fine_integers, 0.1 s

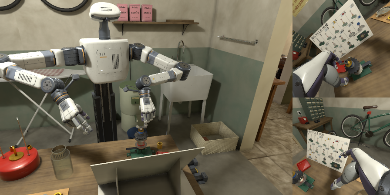R 523 -235 1049, 10 56 -82, 99 -17 0, 96, tips 15 -11 124, 24 102 126, 6 105 125, -10 40 66, -21 39 59. L 483 64 950, 0 -1 -100, -97 25 0, 35, tips 15 -12 125, 15 -80 126, 6 -44 74, -10 -40 66, -21 -39 60. Base. Camera 1230 -329 1470, -81 44 -40, 47 88 1
52316,-23481,104936,-20438,-17308,-6415,9600,1502,-1056,12354,2374,10188,12560,604,10450,12531,-1012,4020,6639,-2107,3877,5943,48345,6424,95034,19206,-24800,78,3455,1474,-1244,12457,1480,-7996,12559,595,-4402,7448,-1008,-4035,6587,-2141,-3906,5980,0,0,0

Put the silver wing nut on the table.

52393,-23600,104829,-20435,-17296,-6405,9600,1506,-1066,12372,2390,10335,12486,606,10481,12533,-1018,4056,6596,-2074,3878,5945,49733,4798,94415,19212,-24785,31,2733,1474,-1875,12458,1478,-7502,12560,594,-4404,7459,-1015,-4041,6552,-2106,-3980,5944,-5,9,4
